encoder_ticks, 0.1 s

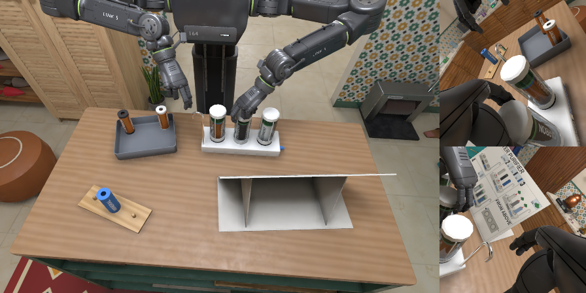R joints 112 45 -104 128 72 -58 56, 446 -61 248, 0 0 -100, 82 57 0, 70, tips 13 -2 105, 20 80 106, 6 80 106, -8 34 55, -18 33 50. L joints 112 60 -123 128 85 -37 10, 422 139 162, -2 2 -100, -52 85 3, 62, tips 12 -2 104, 20 -76 105, 6 -77 105, -8 -34 54, -18 -33 49. Torso joints 740. Base. Camera 1012 85 775, -59 -3 -80, -6 100 2
3317,2558,862,3501,2872,1389,2685,70,13,-2,105,20,80,106,6,80,106,-8,34,55,-18,33,50,3317,2729,649,3501,3010,1626,2157,62,12,-2,104,20,-76,105,6,-77,105,-8,-34,54,-18,-33,49,740,0,0,2048

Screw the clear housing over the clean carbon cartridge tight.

3317,2558,861,3501,2871,1389,2685,70,13,-3,105,20,80,106,6,80,105,-8,34,56,-18,33,50,3264,2713,710,3600,2649,1439,2778,61,13,-2,104,20,-76,105,5,-77,105,-8,-33,55,-18,-32,50,740,0,0,2048
